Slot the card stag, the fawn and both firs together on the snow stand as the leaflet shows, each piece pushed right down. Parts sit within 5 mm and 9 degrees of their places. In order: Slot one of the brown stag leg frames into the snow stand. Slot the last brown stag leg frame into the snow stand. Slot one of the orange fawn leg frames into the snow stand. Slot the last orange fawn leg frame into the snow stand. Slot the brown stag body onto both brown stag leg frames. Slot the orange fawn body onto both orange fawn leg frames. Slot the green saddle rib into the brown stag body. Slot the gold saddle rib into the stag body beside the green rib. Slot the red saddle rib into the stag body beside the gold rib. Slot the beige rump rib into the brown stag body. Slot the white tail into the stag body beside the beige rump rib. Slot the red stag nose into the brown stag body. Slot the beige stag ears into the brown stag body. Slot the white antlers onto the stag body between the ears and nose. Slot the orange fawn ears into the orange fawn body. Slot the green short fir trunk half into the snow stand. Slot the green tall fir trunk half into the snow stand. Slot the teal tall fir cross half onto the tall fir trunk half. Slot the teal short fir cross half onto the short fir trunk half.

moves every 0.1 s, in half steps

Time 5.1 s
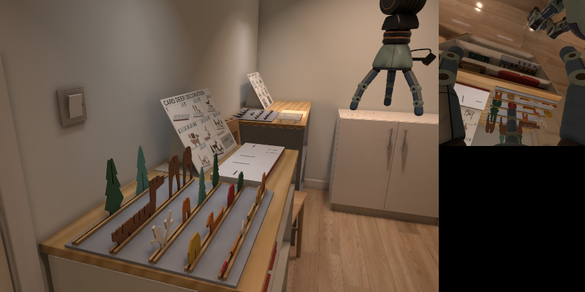C516 R607530451500600500451500413142t500418647i571541647m429541647e623440371

hold
B501499501
B504495503
B509489506
B513484509
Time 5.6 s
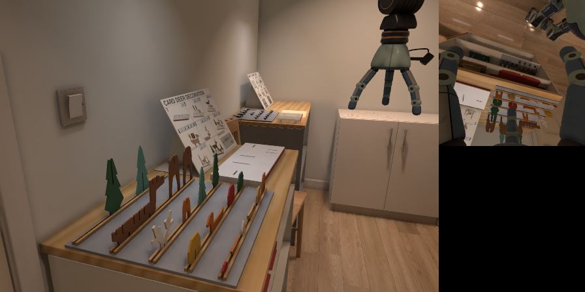C516 R605530454500600500452500412142t500418647i571541647m429541647e622440376

B517479512
B521475515
B524472517
B526469519
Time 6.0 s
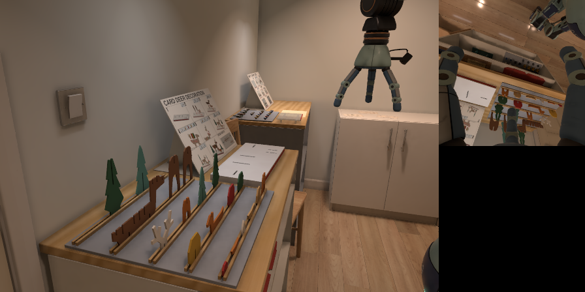C516 R600530465500600500455500411142t500418647i571541647m429541647e620440386

B528466520
B528465521
B529465521
B529466521
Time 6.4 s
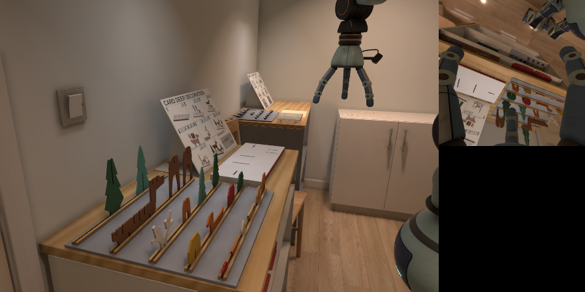C516 R590530483500600500461500408142t500418647i571541647m429541647e615440406

B529466520
B527468519
B524470518
B522474516
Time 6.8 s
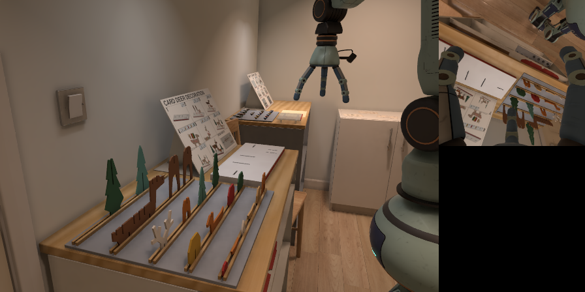C516 R579530499500600500467500406142t500418647i571541647m429541647e609440423

B519478514
B516481512
B511486508
B507491505
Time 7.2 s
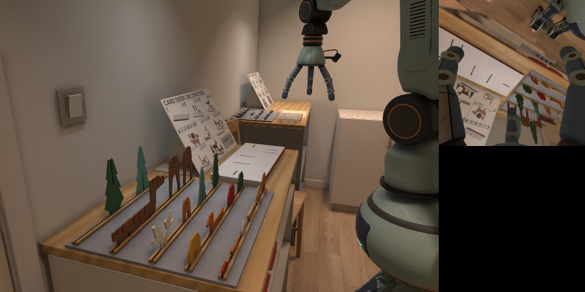C516 R572530509500600500470500405142t500418647i571541647m429541647e605440433

hold
hold
hold
hold
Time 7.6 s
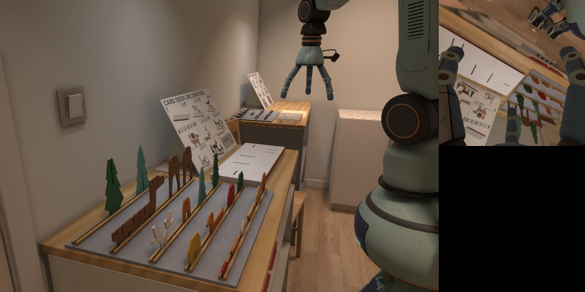C516 R572530509500600500470500404142t500418647i571541647m429541647e605440434

hold
hold
hold
R495494498t500504500i496498500m504498500
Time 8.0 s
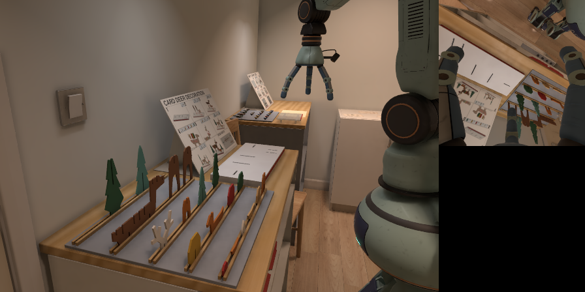C516 R572530509500600500470500404142t500418647i571541647m429541647e605440434

R487488495t500512500i490494500m510494500
R475488489500504500500i490494500m510494500
R462490484500506500500t500510499i491495499m509495499
R449494479500512500500t500506500i491495500m509495500
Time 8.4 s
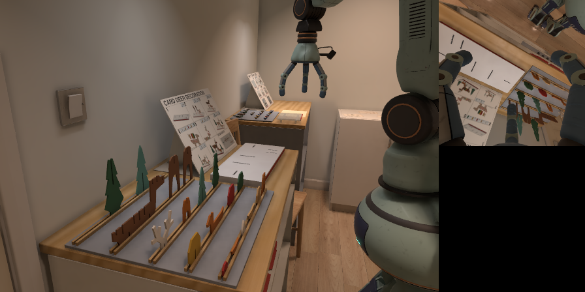C516 R567527507500600500468500405122t500431647i560534647m440534647e605440434

R440500474500518500500t500505500i490495500m510495500
R438506473498524501500t500505500i490494500m510494500
R438506475499526503500t500507500i490494500m510494500
R438508475501526502500t500508500i490494500m510494500
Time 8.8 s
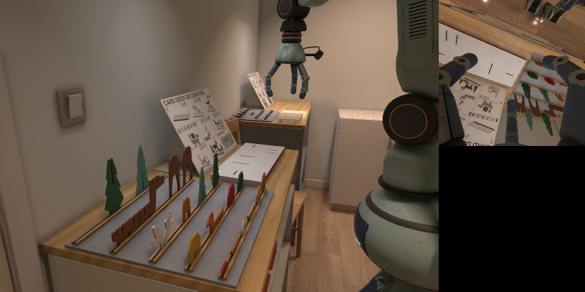C516 R552528501500600500451501413096t500439647i547527647m454527647e603440437

R438510473500528500500t500508500i490494500m510494500
R438510473498528501500t500508500i490494500m510494500
R440510474499528503500t500508500i490494500m510494500
R440512474499526503500t500509500i489494500m511494500
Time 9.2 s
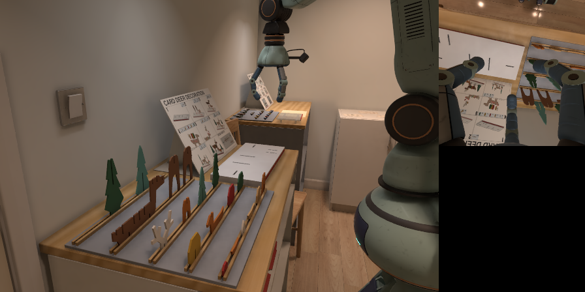C516 R540530496501600500435501424075t500448647i536521647m464521647e599441439

R440512474501526502500t500511500i489494500m511494500
R440514474500528500500t500512500i489494500m511494500
R438514473498528501500t500512500i489494500m511494500
R438516475499528503500t500512500i491494500m507496500
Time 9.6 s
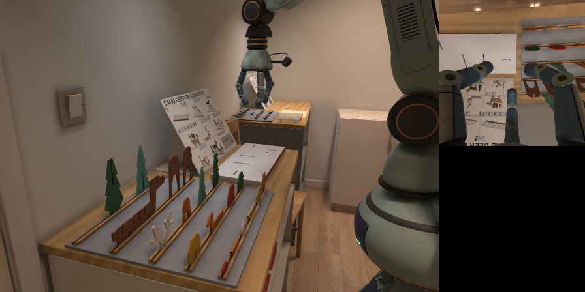C516 R526533490501600500421501439046t500462647i524514647m476514647e592443443

R440516474501528502500t500512500i495497500m505497500
R440514474500528500500t500513500i497498500m504498500
R440516474498526501500t500503499i494497498m506497498
R441516476499526503500t500512494i482490490m519489490
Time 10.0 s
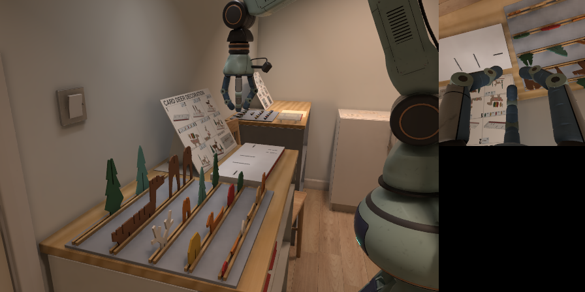C516 R511537484501600500408501460025t500475646i516509646m484510646e582447446

R440516474499528503500t500505499i494497498m505497498
R442518473501528502500t500513496i488493493m512493493
R440520474500528500500t500497503i510506505m490505505
R441518476498526501500t500497502
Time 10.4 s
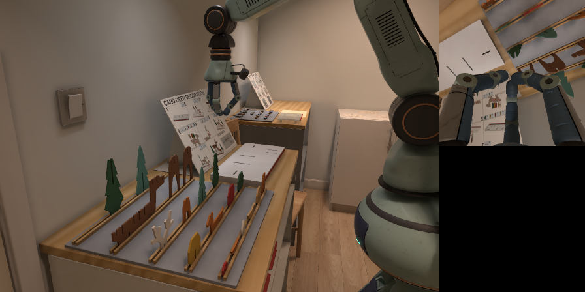C516 R500540479501600500402501478005t500485643i507504642m492504642e574450447

R441518476499526503500t500495503m490506505
R441518476501528502500
R443520475500528500500
R442522473500526500500
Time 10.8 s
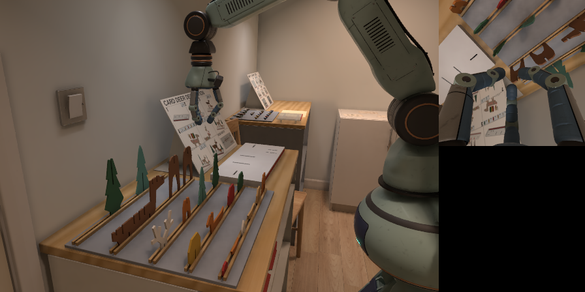C516 R487544473501600500400501499024t500480646i517510646m483510647e564457448

R440522474501526502500
R441524476499528503500
R443526475499528503500
R445526476501524502500
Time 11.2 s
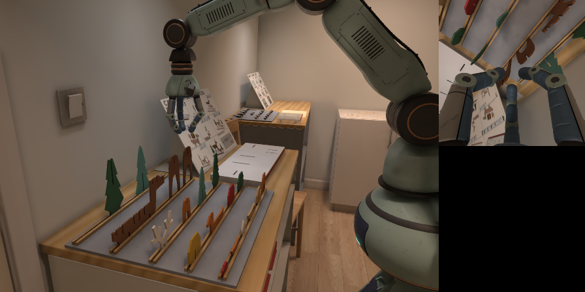C516 R474549468501600500402501520024t500480646i517510647m483510647e554465447

R445528476500520500500
R453528479500514500500
R462528484501508502500
R476522491499504503500
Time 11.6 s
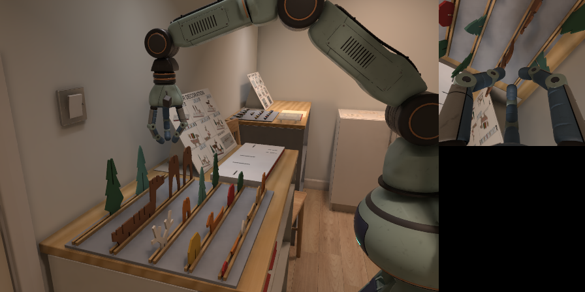C516 R463555464501600500405501531024t500480646i517510647m483510647e545473446

R489518496
R496510500
hold
hold
hold
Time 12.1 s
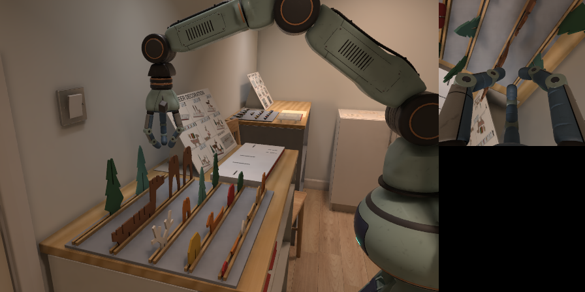C516 R462558463500600500405500532024t500480646i517510647m483510647e544475446

R507508501
R515518504
R521526508
R524530509
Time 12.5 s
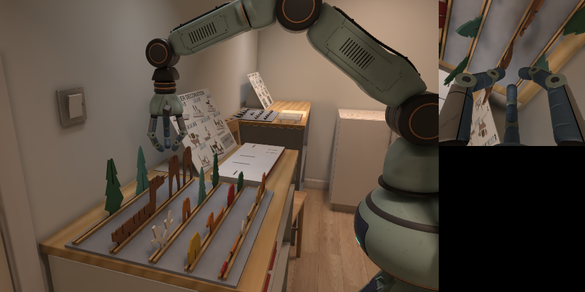C516 R465561464500600500405500532024t500480646i517510647m483510647e545474447

R516530506
R508532503
R503538501
R500540500t500505500i496497500m505497500
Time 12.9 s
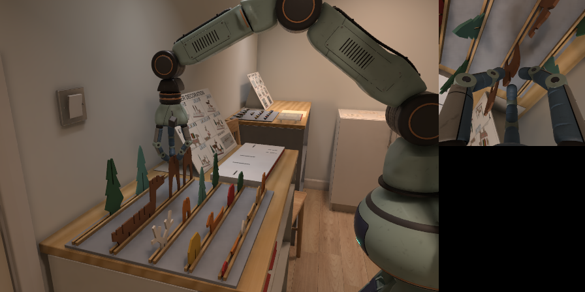C516 R467569465500600499405501532024t500480646i517510647m483510647e545474448

R500534500
R500526500t500505500i496497500m505497500
R500514500t500505500i495497500m505497500
Rt500505500i495498500m505497500
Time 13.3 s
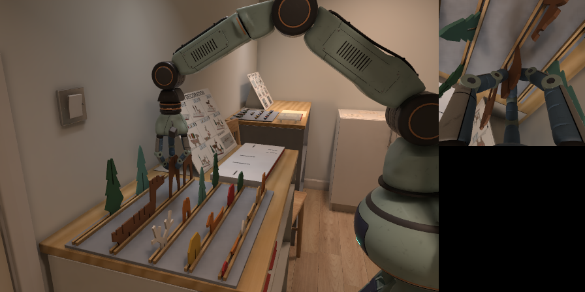C516 R467575465500600500405500532012t500486647i513507647m488507647e543476448

Rt500505500i495498500m505497500
Rt500500499i495497500m501499500
Rt500499500i495497500m501499499
Ri495496499
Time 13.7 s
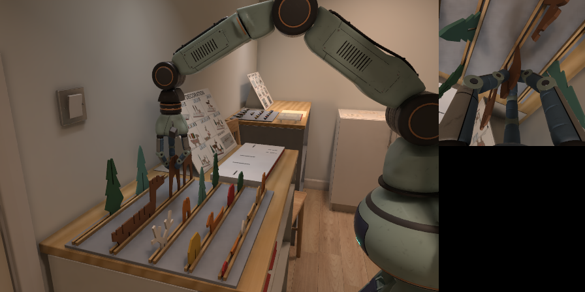C516 R467575465500600500405500532006t500487647i508505648m491506647e543476448

R500498500t500514493i486491490m517490489
R500486500t500526484i474484476m530483476
R501474502t500534475i466480463m537479463
R509466511501502502500t500532477i466480463
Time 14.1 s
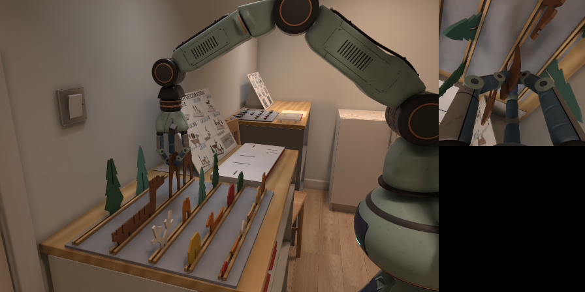C516 R467572465500600500405500532000t500490646i505504646m495504645e544475448

R519466522500508500500t500530478i467480464
R526470534500516500500
R531478541500524500500
R537484543500530500500
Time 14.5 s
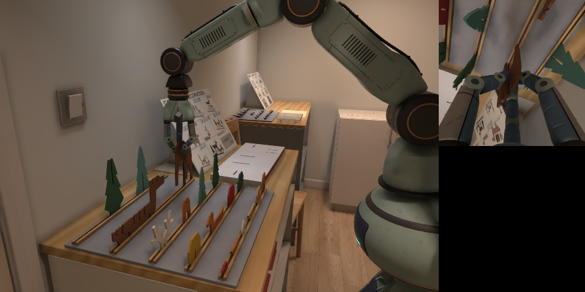C516 R472565472499600500409500542000t500490645i505504645m495504645e549470450

R538486545501534497500
R538488545501536497500
R538492546500538500500
R538492546500536500500
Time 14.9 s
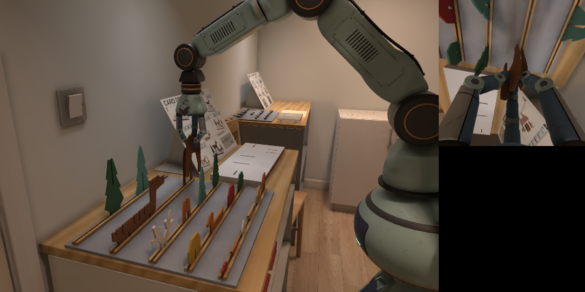C516 R481563482500600500424500565000t500490645i505504645m495504645e555466453

R538492546500536500500
R538494545500536500500
R538496546502536499500
R539496548502534499500
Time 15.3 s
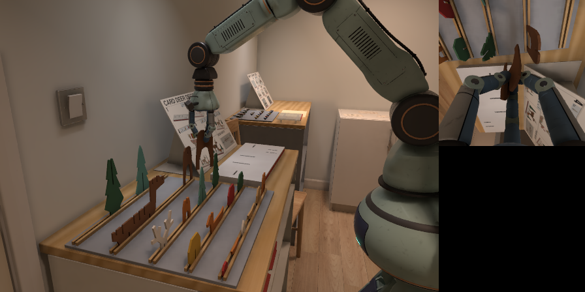C516 R489562492500600500445500584000t500491645i505504645m495504645e559463457

R538496546500536500500
R540498546499536498500
R540500546499536498500
R538500546500536500500
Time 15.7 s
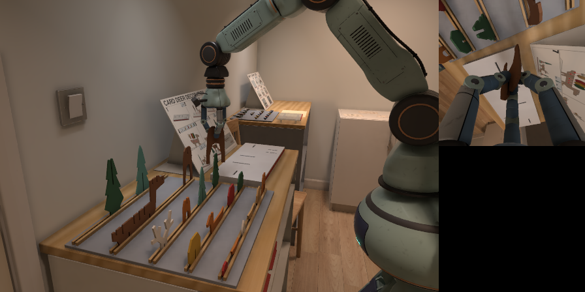C516 R498561502500600500470500595000t500491645i505504645m495504645e563461460

R538500546502536499500
R539502548502536499500
R538504546500534500500
R538504546500534500500
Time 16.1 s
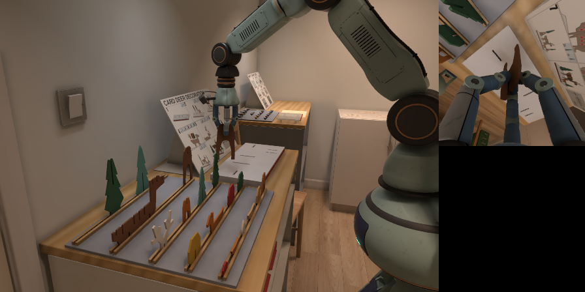C516 R507562512500600500497500600000t500491645i505504645m495504645e567460464

R538506546502536499500
R539508544502536499500
R538510545500534500500
R537514543500530500500
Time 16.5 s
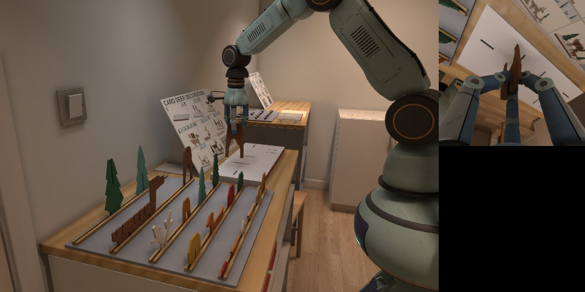C516 R515563522500600500524500597000t500491645i505504645m495504645e569461469

R534518542500524500500
R527522530502514499500
R514522518502506499500
R506514508
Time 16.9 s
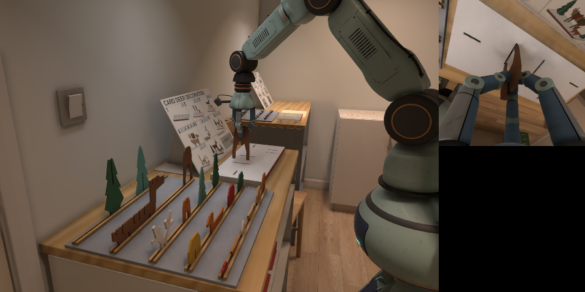C516 R521568529500600500535500594000t500491645i505504645m495504645e570463473

hold
hold
hold
R500506496
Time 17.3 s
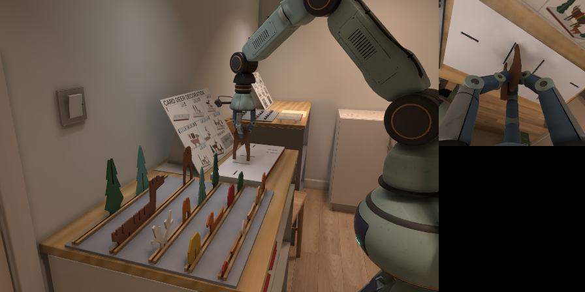C516 R521569529500600500535500593000t500491645i505504645m495504645e570463473

R499512492499502498500
R499514494
R499514498
R500516500
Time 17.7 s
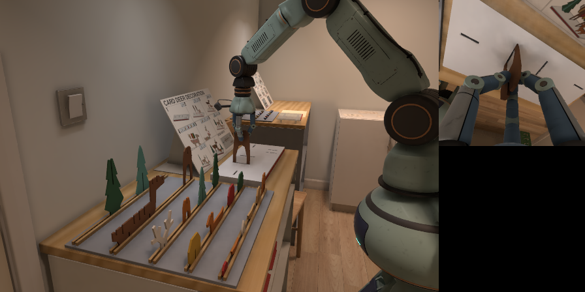C516 R521572528501600500536500593000t500491645i505504645m495504645e569464473

R500518500
R500518500
R500516500
hold
